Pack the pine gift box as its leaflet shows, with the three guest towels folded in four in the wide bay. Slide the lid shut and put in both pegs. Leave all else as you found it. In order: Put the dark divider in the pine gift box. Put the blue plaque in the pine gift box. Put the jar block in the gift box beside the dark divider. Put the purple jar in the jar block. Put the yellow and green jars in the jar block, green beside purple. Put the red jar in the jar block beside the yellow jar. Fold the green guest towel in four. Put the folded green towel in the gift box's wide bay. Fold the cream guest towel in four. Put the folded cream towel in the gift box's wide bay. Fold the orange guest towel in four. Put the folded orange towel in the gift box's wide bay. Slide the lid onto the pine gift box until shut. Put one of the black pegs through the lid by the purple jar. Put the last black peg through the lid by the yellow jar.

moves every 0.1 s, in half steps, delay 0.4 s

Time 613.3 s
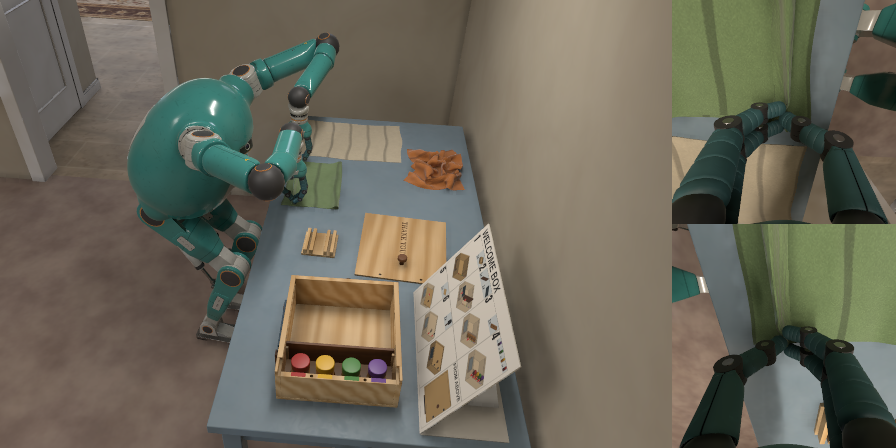C540 R473769605501600501600499494000t500495643i512506645m488507646e462702530 L475766663501600499400501507000t500503642i512494645m488493645e497691733

R498494500t500494501i500505501m500505500 L498496500t500506501i500495501m500495501
R498496500t500491500i500509500m500509500 L498496500t500510501i500490501m500490501
R498496500t500496500i500504500m500504500 L498494498t500504500i500496500m500496500
R498496502t500492500i500508500m500508500 L500494498t500508500i500491500m500491500
R500496502t500496500i500504500m500504500 L500496500t500503500i500497500m500497500
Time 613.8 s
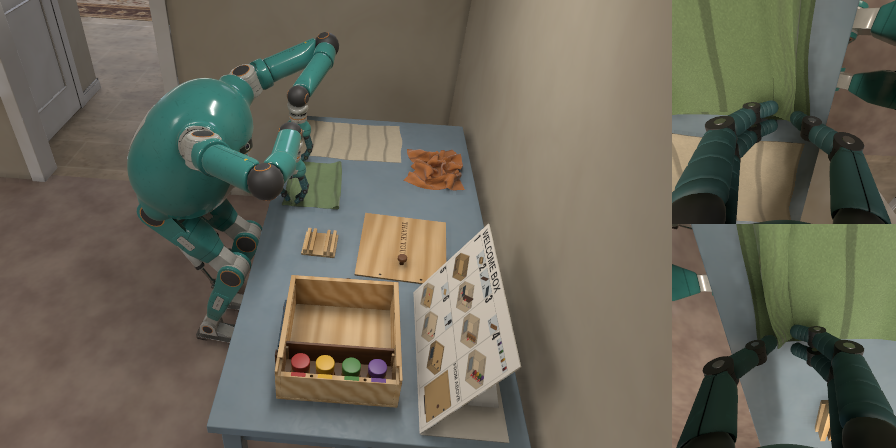C540 R472768604501600501600499494018t500481645i512517646m488517646e461702530 L475766664500600500400500507017t500518645i512484646m488484646e497691734

R500496500t500493500i500508500m500508500 L498496500t500508500i500492500m500492500
R498494500 L498496500
R498494500 L498496500
R498496500 L498496500t500502500
L500496500
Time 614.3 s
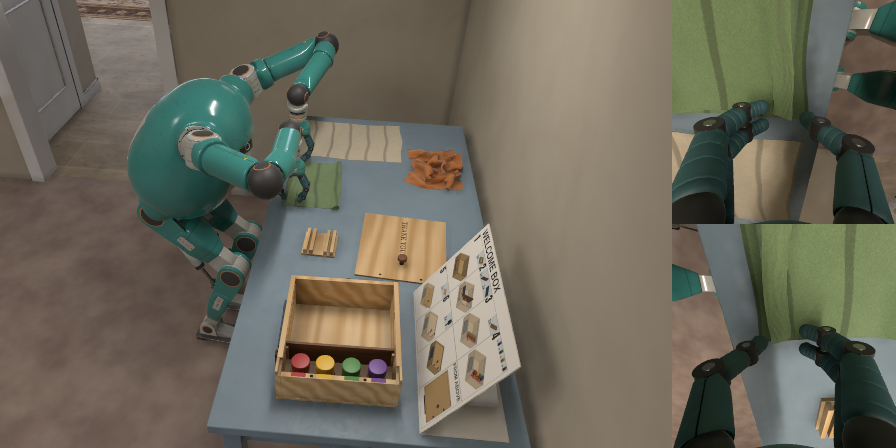C540 R472767604501600501600499494034t500473645i512525646m488525646e461701530 L474764664500600499400500507034t500526646i512475647m488475646e496690734

hold
hold
hold
R510492499t500502500i500499500m500498500 L510492499t500499500m500501500
R520482498t500506499i500496499m500495499 L520484496i500501500m500500501
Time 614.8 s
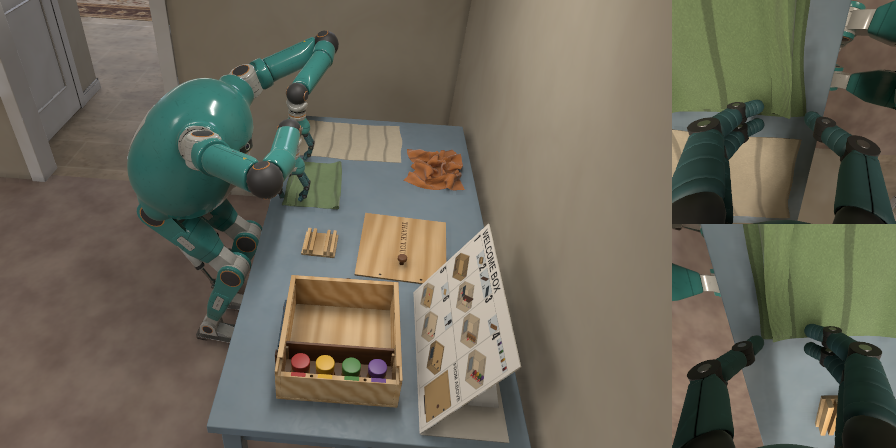C540 R471765604501600501600499494044t500469645i512530646m488530646e461700530 L474763664500600500400500507045t500532646i512470647m488470646e496690734

R534474495t500503500i500498500m500498500 L534476495t500495499i500504499m500503499e491486509
R544474494t500508498i500493499m500493499 L544474494t500497500i500503500m500503500
R552482498t500501500i500500501m500499500 L553482492t500494499i500505499m500505499
R560492501t500506499i500496500m500495500 L559494489t500499500i500502500m500502500
R564500501500498498500t500497502i500500501m500501501 L561502491500498498500t500495499i500503499m500503499
R564506501t500498501i500501500e517504515 L563504491t500500501i500501501m500501501
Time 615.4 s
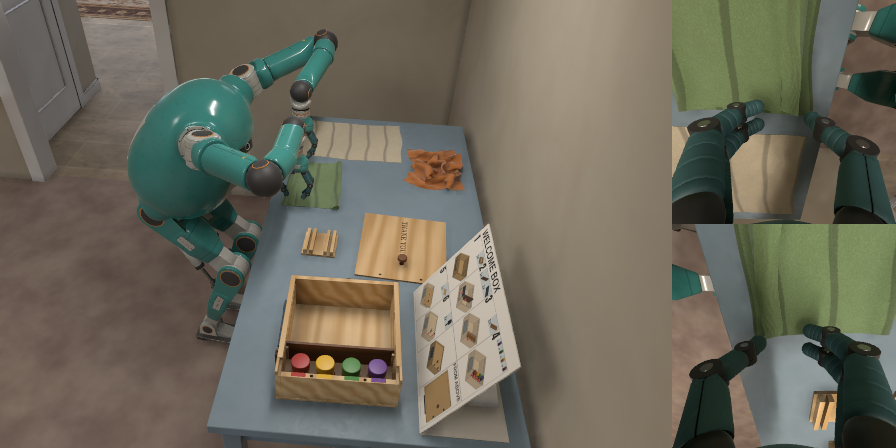C540 R476762604501600501600499494038t500472645i512528646m488527646e461699530 L478760663500600499400500507043t500530645i512471647m488470647e495688735

R562506503i500500501m500501500e520502518 L563504489500498498500t500497500i500502500m500502500
R562504503t500501500 L561506489t500501501i500501501m500501501
R558508501500498500500t500505499i500497499m500497499 L555508491
R550510502t500501500i500499500m500500501 L548508492500498498500t500501500
R534510501m500499500 L534510493e503500492
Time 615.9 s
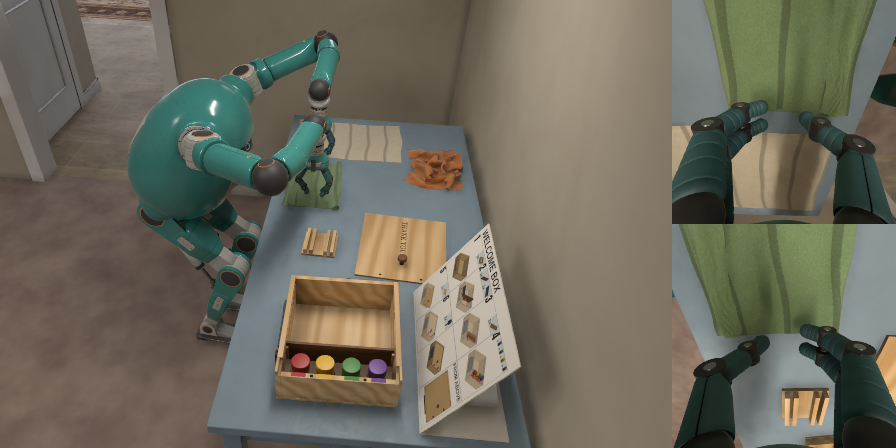C540 R492760604501600501600499495034t500474645i512526646m488525647e464700533 L494758661501600499400501506033t500525645i512475646m488475646e496690735

R520512500 L520512496e504504494
R512514501i500499500 L510514497e504508498
R508516499i500499500 L508516499e504508496
R506518500 L506518500e504510498
R504520500 L504520498e502506502
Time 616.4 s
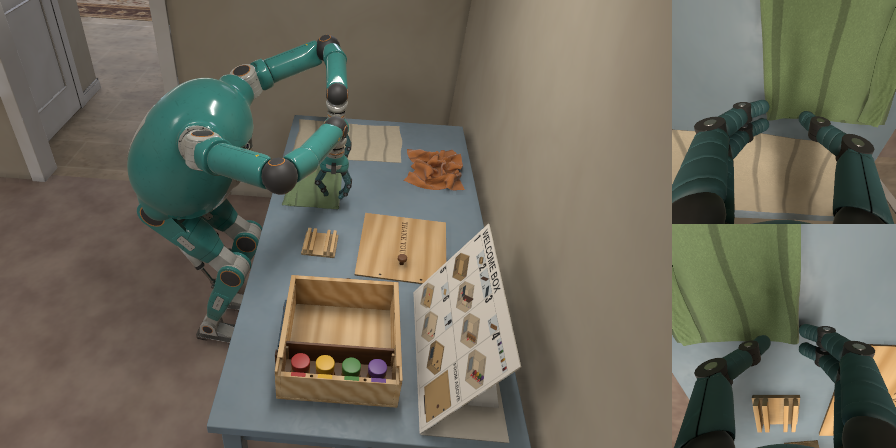C540 R506763604501600501600499496032t500476645i512525647m488525647e470703538 L508760658501600499400501504033t500525645i512476647m488475647e498693732

R504520500 L502520498
R502522500 L500520500
R502520500 L502520500
R502518500 L502520500
R502512500
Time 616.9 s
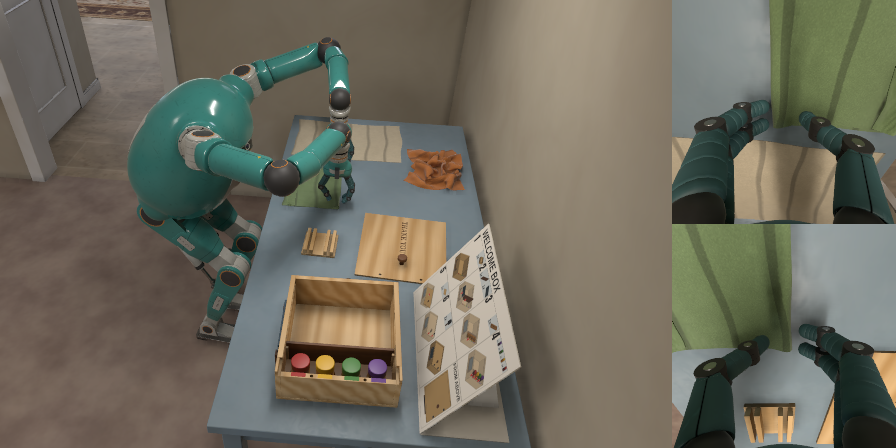C540 R509767604501600501600499496032t500475645i512524647m488524646e471705539 L510764658501600499400501504033t500526645i512476647m488476647e499695732

L500504500
hold
hold
R500508500500500498500t500500501 L502502502
L502504502
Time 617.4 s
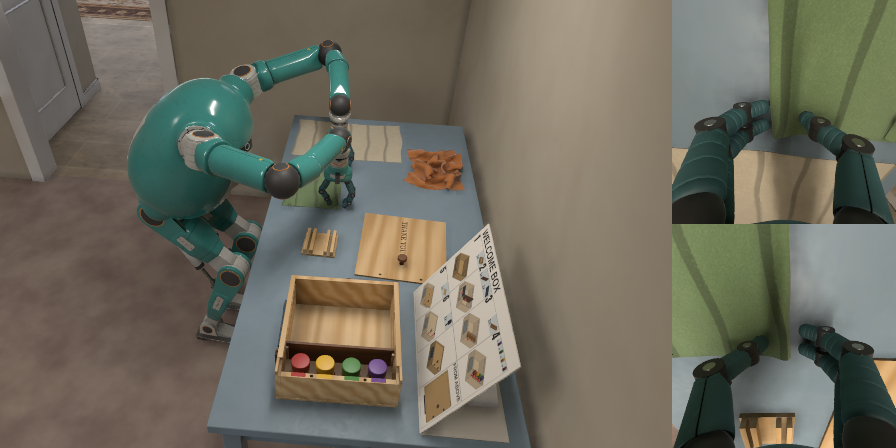C540 R509771604501600501600499496032t500475645i512524647m488524646e471707539 L511769658501600499400501504032t500525645i512476647m488476647e500697731

L502506500
R502508500t500502501i500498500m500498501 L502508500t500498501i500502500m500502500
Rt500504499i500496499m500497499 Lt500497500i500504499m500504499
Rt500502500i500498500m500498500 L502508500500500500500t500498501i500502500m500502500
Rt500506499i500495499m500496499 Lt500495499i500505499m500505499
Rt500501501i500499500m500499501 Lt500497500i500501500m500501500
Rt500503499i500497499m500497499 Lt500493498i500505499m500505499
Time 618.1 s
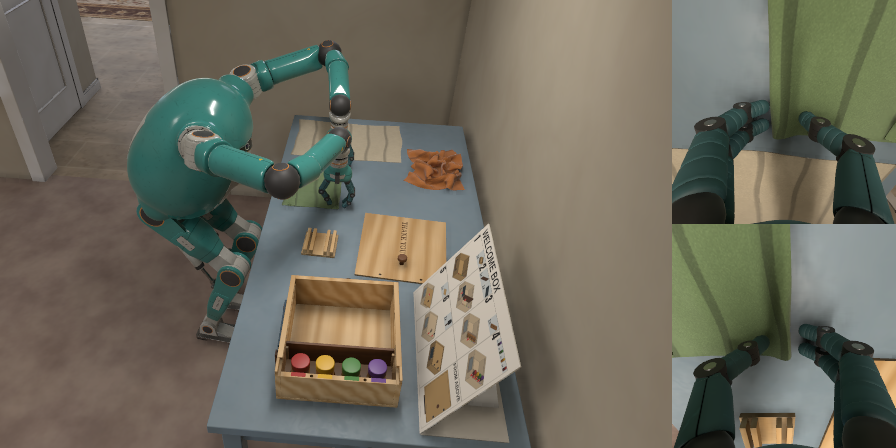C540 R509771604501600501600499496032t500475645i512524647m488524646e471707539 L511769658501600499400501504032t500525645i512476647m488476647e500697731

Rt500501501i500499500m500498500 Lt500487496i500510497m500510497
Rt500503500i500497500 Lt500481493i500515495m500515495
R500506498t500509497i500493498m500493498 Li500514495m500513495
Rt500501501i500500501m500500501 Lt500492497i500508498m500508498
Rt500502500i500498500m500497500 Lt500499501i500502501m500502501
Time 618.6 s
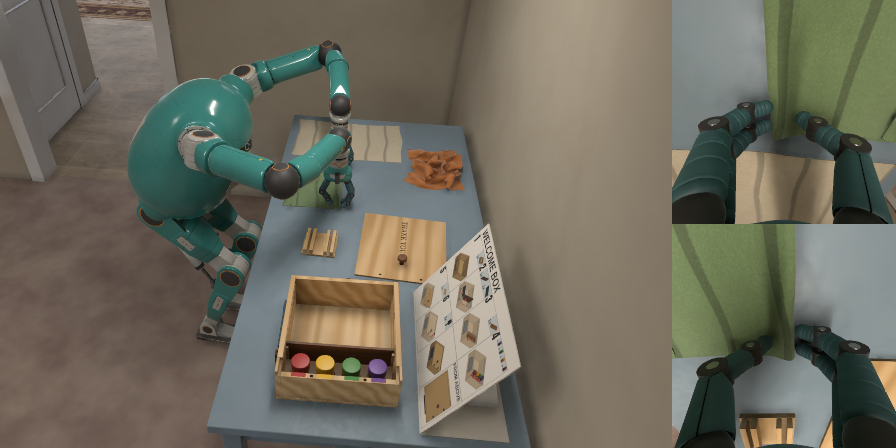C540 R509771604501600501600499496024t500479645i512520646m488520646e471707539 L511769658501600499400501504024t500521645i512480646m488480646e500697731

Rt500505499i500495499m500495499 Lt500501502i500500501m500499502
Rt500510497i500490497m500490497 Lt500502502i500499501m500498501
Lt500503502i500498501m500497501
Rt500506498 Lt500506503i500495502m500495502
Rt500504499i500496499m500497499 Lt500507503
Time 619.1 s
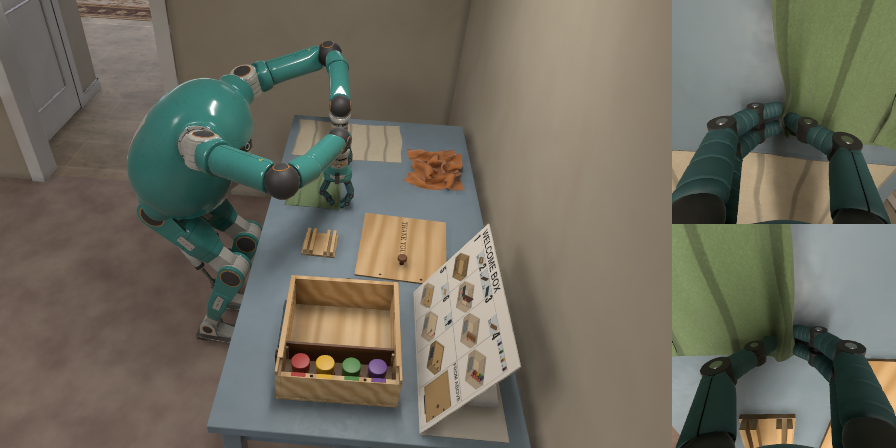C540 R509771604502600501600498496016t500484643i512517646m488517646e471707539 L511770658501600499400501504001t500509641i512491643m488491643e500698731

Rt500502500m500499500 Li500496502m500496502
Rt500503500i500497500m500498500 L500504502t500506503
Rt500507498i500493498m500495499 Lt500499500i500503499m500502499
Lt500492497i500508497m500507497
Rt500506498i500494498 Lt500488495i500511496m500511496
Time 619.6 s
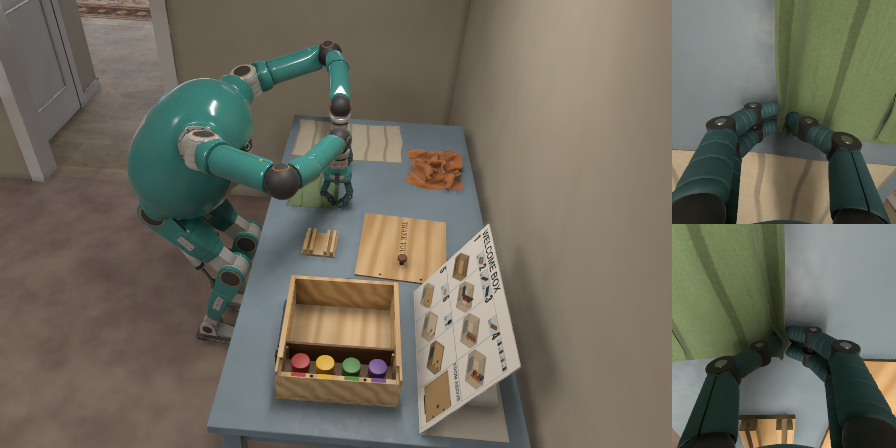C540 R509772604502600501600498496001t500490642i512510644m488508644e471707539 L511769658501600499400501504008t500511643i512486646m488487646e500697731

Rt500506498i500494498m500496499 L502504502t500488495i500510496m500510496
Rt500507498m500495499 Lt500487494i500511496m500511496
Rt500509496i500492497m500493497 Lt500487494i500511496
Rt500513494i500489496m500490496 Lt500487494m500511496
Rt500514493i500488495m500489495 Lt500486493i500511495
R500504500 Li500512495
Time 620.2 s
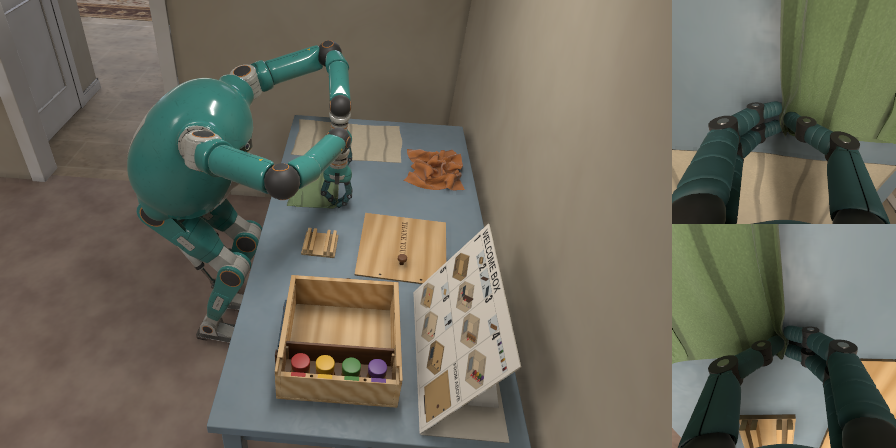C540 R509772604502600501600498496000t500492642i512508644m488507644e471707539 L511770658501600499400501504000t500508642i512491645m488492644e500698731

L502504500m500512495
hold
R500504498
Rt500514493
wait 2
R498496500 L500496502
R498488500 L500488502
R498478500i500489495m500489495 L498478502
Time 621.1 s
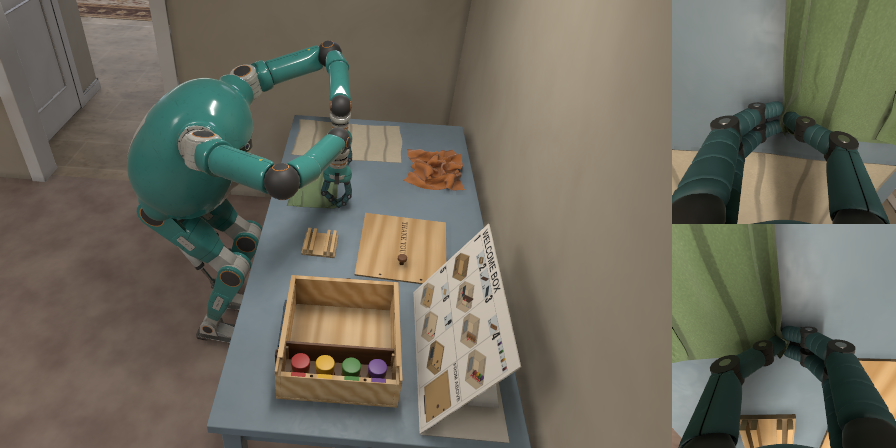C540 R509772604502600501600498496000t500493643i512506644m488506644e471707539 L511770658501600499400501504000t500508642i512492645m488492645e500698731

R496472498 L496472500
R494468498 L496468500
R494464500e494478498 L496464500
R492458501e494472500 L494460502
R488456501 L492456503
R486454503 L490454503500502500500
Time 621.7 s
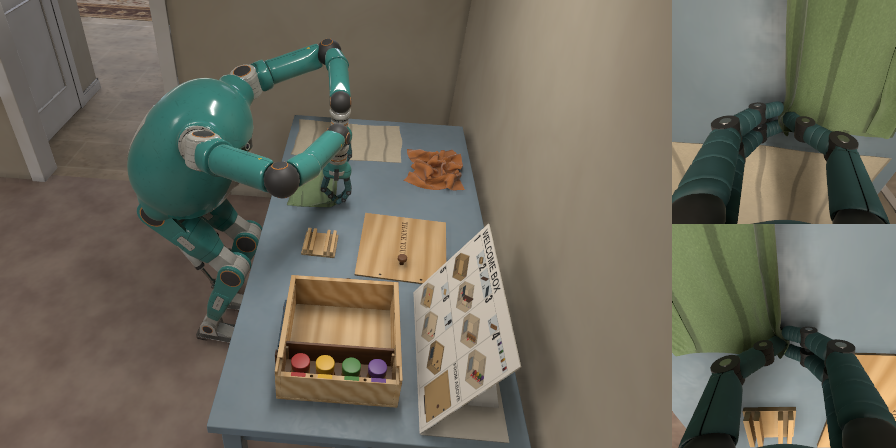C540 R508767604502600501600498496000t500493643i512506644m488506644e470705539 L511765658501600499400501504000t500507642i512492645m488493644e499696732

R484458503500502502500 L490456503
R486456503 L490454505
R484454503500502500500 L490454503
R484454503 L490456503500502502500
R486456501500502500500 L488456503e488476501
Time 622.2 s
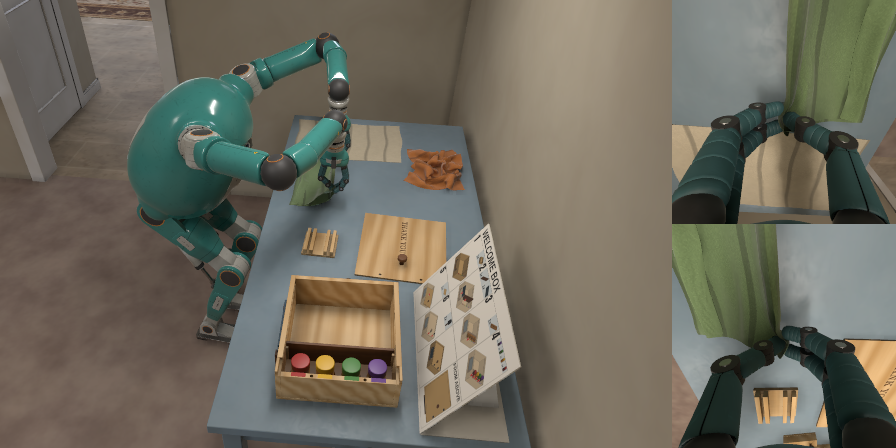C540 R505756605502600501600498496000t500493643i512506644m488506644e469699538 L509754658501600499400502505000t500507642i512492645m488493644e497690733

R486456503 L490454503502502500500
R484456503e492474505 L490454503
R484454503500502500500 L488454503500502500500
R484456503 L488456505500502500500
R486456503500502502500 L490454503500502500500
